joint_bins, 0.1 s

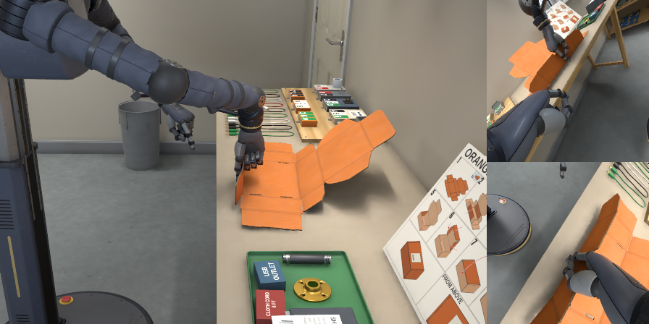R joints 66 10 -93 61 76 -68 -35, 539 -49 882, -3 -52 -85, 4 85 -52, 0, tips 33 78 95, 29 106 123, 6 40 64, -10 38 59, -22 38 54. L joints -10 66 -41 121 15 -25 32, 338 231 865, 9 -7 -99, -81 58 -11, 0, tips 32 -78 95, 29 -110 121, 6 -40 64, -10 -37 59, -22 -37 55. Torso joints 835. Base. Camera 524 -1392 1505, 1 92 -40, 100 0 3

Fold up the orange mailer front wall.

128 130 128 134 127 127 132 0 128 128 128 127 127 128 128 128 128 128 128 128 128 128 128 127 128 129 128 127 128 129 0 128 128 128 128 128 128 128 128 128 128 128 128 128 128 128 128 128 128 128
